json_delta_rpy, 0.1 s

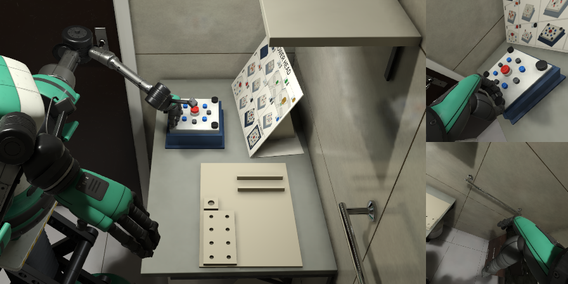R 439 -272 547, 0 0 -100, 100 0 0, 96, tips 15 -12 123, 21 106 124, 4 106 125, -13 107 122, -28 104 102. L 311 493 102, -1 3 -100, 1 -100 -3, 16, tips 15 -30 125, 24 -62 126, 5 -61 125, -10 -42 56, -22 -42 51. Base. Camera 665 -671 1154, -13 71 -69, 98 19 1

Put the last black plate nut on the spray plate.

{"left": {"position": {"x": 0.0, "y": 0.0, "z": -1.9}, "grip": 0.01}}
